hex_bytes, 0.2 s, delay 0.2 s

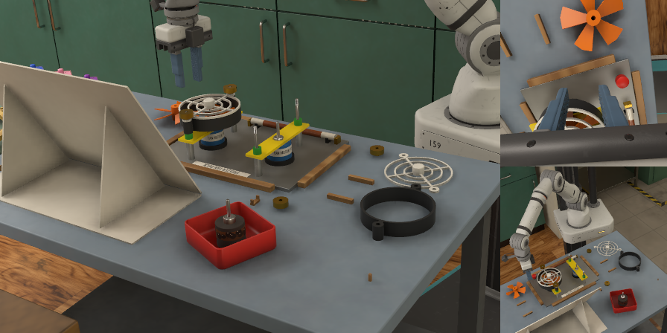R -168 577 1600, 0 100 -1, 72 1 69, 36. Base. Camera 699, -3 44 90, 100 7 0

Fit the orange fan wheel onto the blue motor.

9728249117F07F0971AB3800800800
